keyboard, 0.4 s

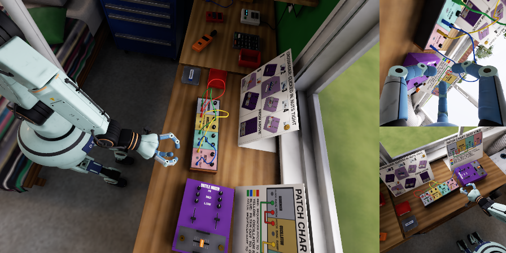R -10 707 214, 87 49 -10, 49 -87 -5, 35, tips 0 -21 133, 24 14 137, -24 14 137. Base. Camera 1759, 6 90 42, 100 -6 0

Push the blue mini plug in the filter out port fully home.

> a6 r24 w1 z107 thumb 0 -50 11 index 35 20 4 middle -35 21 4
